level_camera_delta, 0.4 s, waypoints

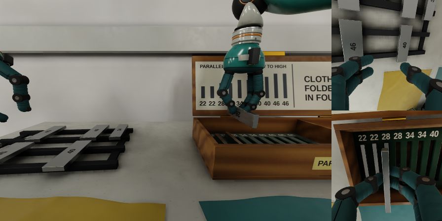R 182 67 339, -1 100 0, 100 1 1, 3, tips 0 -11 145, 12 9 146, -12 9 146. L -322 59 274, 37 93 3, 92 -37 8, 45, tips 0 31 146, 12 -30 147, -12 -30 147. Base. Head 0 12. Camera 184, 0 21 98, 100 0 0

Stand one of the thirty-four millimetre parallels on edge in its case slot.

R527516505500500500497t500531481i500477488m500476486 L445515496498500524501t500500500i500500500m500499500 B500500500 E501500
